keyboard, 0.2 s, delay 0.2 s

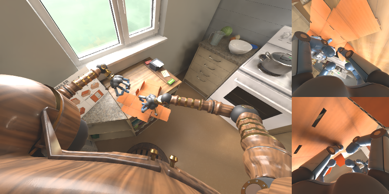R -26 801 444, -62 74 27, -68 -67 29, 13, tips 0 2 177, 34 0 132, 0 34 132, -34 0 133. L -166 725 529, 62 75 -25, -69 67 29, 15, tips 0 0 179, 34 0 132, 0 -35 132, -35 0 132. Base. Camera 816, 0 84 54, 100 0 0

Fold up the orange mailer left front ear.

R> z23 L> a22 f17 s31
